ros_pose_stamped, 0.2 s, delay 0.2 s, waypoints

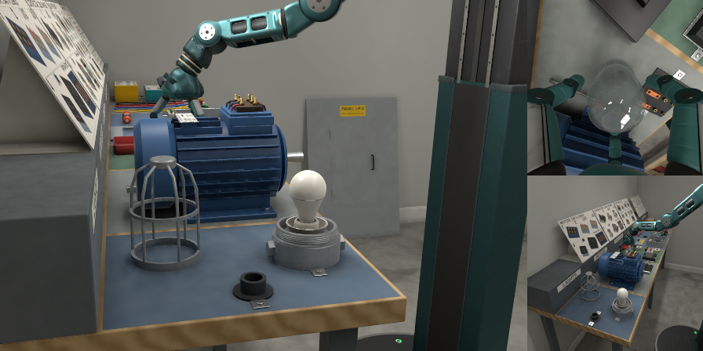R 547 -290 110, 0 0 -100, -98 20 0, 102, tips 0 -59 153, 51 30 152, -51 29 152. Base. Camera 928 1007 387, -40 -88 -27, -91 41 2
pose: {position: {x: 0.5473, y: -0.2895, z: 0.1097}, orientation: {x: -0.634, y: 0.773, z: 0.001, w: 0.002}}
gripper: {position: 0.1018}
thumb: {thumb_x: 0.0000, thumb_y: -0.0593, thumb_z: 0.1527}
index: {index_x: 0.0514, index_y: 0.0297, index_z: 0.1523}
middle: {middle_x: -0.0510, middle_y: 0.0295, middle_z: 0.1520}
base: {forward: 0.0000, left: 0.0000, turn_left: 0.000}

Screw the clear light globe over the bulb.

pose: {position: {x: 0.5483, y: -0.2893, z: 0.1013}, orientation: {x: -0.634, y: 0.774, z: -0.001, w: 0.002}}
index: {index_x: 0.0518, index_y: 0.0297, index_z: 0.1523}
middle: {middle_x: -0.0514, middle_y: 0.0295, middle_z: 0.1520}
base: {forward: -0.0008, left: 0.0000, turn_left: 0.000}
